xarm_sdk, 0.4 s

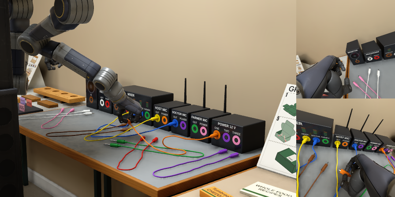R 368 -115 53, 11 31 -94, 91 -41 -3, 2, tips 18 34 106, 18 57 108, 6 45 62, -10 42 56, -22 41 51. L 356 420 213, 21 -13 -97, -92 -36 -15, 12, tips 17 -28 106, 17 -66 108, 6 -43 74, -10 -40 66, -21 -39 60. Base. Camera -682 -1476 504, 63 75 -20, 76 -64 0
right.set_servo_cartesian([368.2, -115.1, 53.4, -178.0, -19.1, 65.2])
right.set_gripper_position(15)
right.move_thumb(17.7, 34.4, 106.2)
right.move_index(18.5, 56.8, 108.4)
right.move_middle(6.2, 45.4, 62.3)
right.move_ring(-10.4, 42.3, 55.9)
right.move_little(-22.0, 41.4, 50.9)
left.set_servo_cartesian([356.1, 420.4, 212.5, -171.3, -11.5, -70.4])
left.set_gripper_position(104)
left.move_thumb(17.4, -28.1, 106.5)
left.move_index(17.5, -66.3, 107.8)
left.move_middle(6.2, -43.2, 74.2)
left.move_ring(-9.9, -40.1, 66.0)
left.move_little(-21.5, -39.2, 59.6)
base.move(0.0, 0.0, 0.0)

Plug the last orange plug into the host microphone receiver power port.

right.set_servo_cartesian([399.2, -121.8, 56.0, -173.5, -15.6, 35.7])
right.set_gripper_position(5)
right.move_thumb(18.7, 47.4, 99.2)
right.move_index(21.5, 42.8, 99.3)
right.move_middle(6.2, 44.6, 63.0)
right.move_ring(-10.6, 42.5, 55.6)
right.move_little(-21.5, 41.5, 50.8)
left.set_servo_cartesian([356.4, 420.6, 212.3, -171.4, -11.5, -70.4])
left.move_thumb(17.5, -27.9, 106.6)
left.move_index(17.4, -66.4, 107.8)
left.move_middle(6.2, -43.3, 74.9)
left.move_ring(-9.9, -40.0, 65.4)
left.move_little(-21.1, -38.7, 59.0)
base.move(0.2, 0.0, 0.0)
